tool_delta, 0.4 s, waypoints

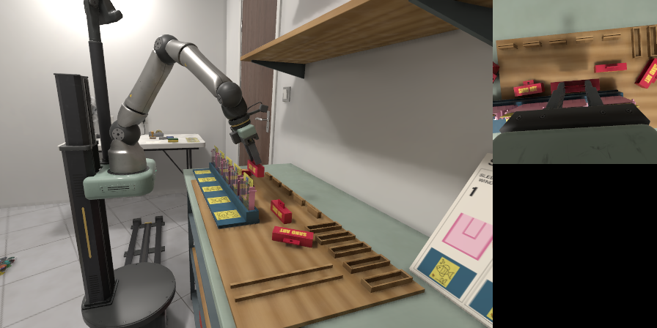R 35 196 812, 39 91 12, 30 0 -95, 39. Base. Camera 364, 1 26 97, 100 -3 0

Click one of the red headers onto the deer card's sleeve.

R472486435500500499491 B500500500
